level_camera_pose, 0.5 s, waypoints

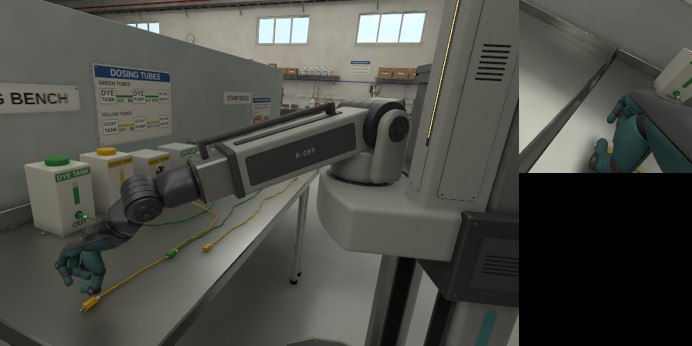R -331 390 474, -10 96 -24, -92 0 39, 13, tips 17 26 104, 17 70 105, 6 36 87, -8 31 78, -18 32 70. Base. Camera 443, 2 27 96, 100 -6 0
R417598368490596476408500539013t500500500i500500500m500500500r500500500l500500500 B500500500

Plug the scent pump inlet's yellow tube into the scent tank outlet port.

R417598368490596475408500539012t501500500r500499499 B480444500
